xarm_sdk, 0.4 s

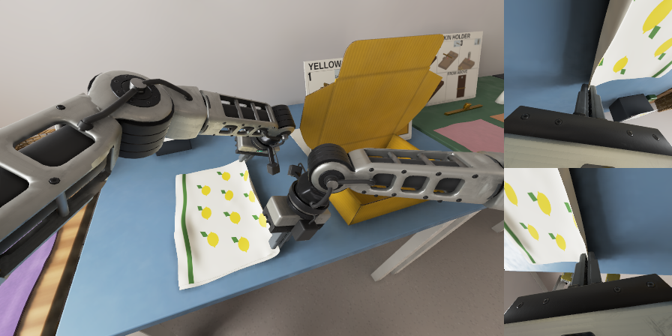R 330 -38 31, -11 31 -94, 30 -90 -33, 3. L 596 54 36, 36 43 -83, -30 89 33, 2. Base. Head 3 43. Camera 123 4 437, 73 4 -68, 5 -100 0
right.set_servo_cartesian([329.8, -37.7, 31.3, -160.6, 0.5, 18.6])
right.set_gripper_position(19)
left.set_servo_cartesian([596.3, 53.8, 36.2, 158.0, 27.0, -171.6])
left.set_gripper_position(18)
base.move(0.0, 0.0, 0.0)
head.move(2.9, 43.0)

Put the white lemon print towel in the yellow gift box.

right.set_servo_cartesian([331.8, -44.7, 24.3, -160.4, 0.5, 18.6])
right.set_gripper_position(28)
left.set_servo_cartesian([598.4, 47.0, 29.0, 157.3, 26.9, -172.1])
left.set_gripper_position(28)
base.move(-0.1, 0.0, 0.0)
head.move(2.8, 43.0)
